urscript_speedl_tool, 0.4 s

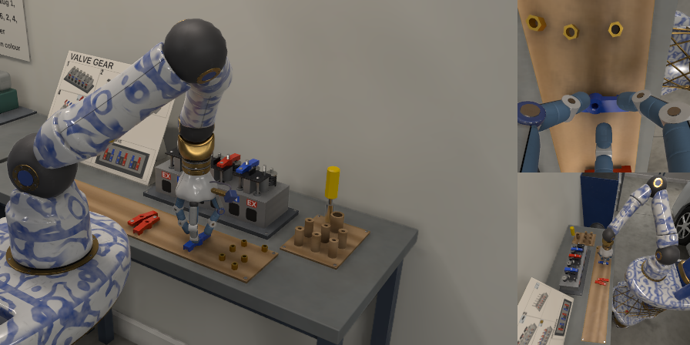R -109 699 1172, 0 100 0, -89 0 -45, 32, tips 0 -24 147, 21 12 146, -21 12 146. Base. Camera 737, 2 43 90, 100 -4 0

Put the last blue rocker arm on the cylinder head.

speedl(in_tool([0.002, 0.001, 0.004, -0.01, 0.00, -0.01]), a=5)
rq_move(198)
set_thumb([0.000, 0.000, 0.000])
set_index([0.000, 0.000, 0.000])
set_middle([0.000, 0.000, 0.000])
set_base([0.000, 0.000, 0.000])
